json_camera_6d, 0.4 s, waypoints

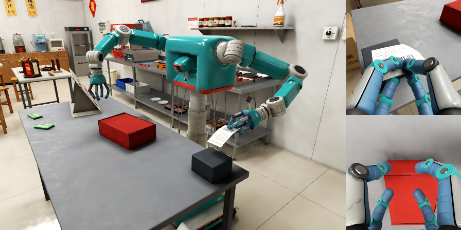R -403 -101 1276, 1 94 35, 100 -2 2, 48, tips 0 -31 123, 30 0 123, 0 31 123, -30 0 123. L 238 54 946, -91 41 -7, -41 -83 37, 0, tips 0 7 121, 7 0 123, 0 -6 124, -7 0 123. Base. Camera 547, -1 -94 -35
{"right": {"position": [-0.403, -0.101, 1.276], "rotation": [-0.024, -0.353, 0.935, 1.000, -0.019, 0.019], "gripper": 0.048, "thumb": [0.000, -0.031, 0.123], "index": [0.030, 0.000, 0.123], "middle": [0.000, 0.031, 0.123], "ring": [-0.030, 0.000, 0.123]}, "left": {"position": [0.238, 0.054, 0.946], "rotation": [-0.095, -0.366, -0.926, -0.410, -0.833, 0.371], "gripper": 0.000, "thumb": [0.000, 0.007, 0.121], "index": [0.007, 0.000, 0.123], "middle": [0.000, -0.006, 0.124], "ring": [-0.007, 0.000, 0.123]}, "base": [0.000, 0.000, 0.000]}

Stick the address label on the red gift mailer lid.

{"right": {"position": [-0.404, -0.102, 1.275], "rotation": [-0.024, -0.353, 0.935, 1.000, -0.019, 0.018], "gripper": 0.049, "thumb": [0.000, -0.030, 0.124], "index": [0.031, 0.000, 0.123], "middle": [0.000, 0.031, 0.123], "ring": [-0.031, 0.000, 0.124]}, "left": {"position": [0.141, 0.033, 0.970], "rotation": [-0.074, -0.364, -0.929, -0.420, -0.833, 0.360], "gripper": 0.000, "thumb": [0.000, 0.004, 0.119], "index": [-0.002, -0.001, 0.117], "middle": [0.000, 0.006, 0.117], "ring": [0.002, 0.000, 0.117]}, "base": [0.000, 0.000, 0.000]}
